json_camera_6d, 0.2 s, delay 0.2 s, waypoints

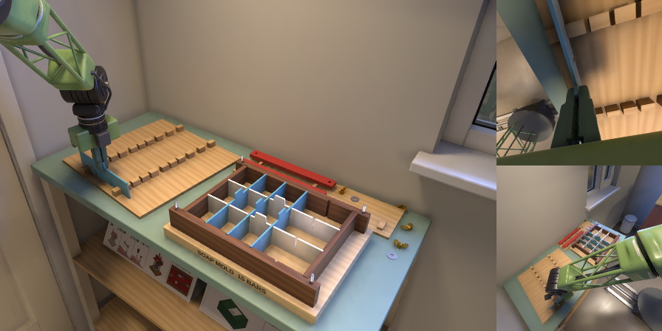R -389 12 1030, -3 83 55, 66 -40 64, 3. Base. Camera 632, 3 -84 -55
{"arm": {"position": [-0.389, 0.012, 1.030], "rotation": [-0.751, -0.385, 0.536, 0.660, -0.400, 0.636], "gripper": 0.003}, "base": [0.000, 0.000, 0.000]}

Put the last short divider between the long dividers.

{"arm": {"position": [-0.377, -0.041, 0.984], "rotation": [-0.756, -0.373, 0.537, 0.654, -0.399, 0.643], "gripper": 0.000}, "base": [0.000, 0.000, 0.000]}
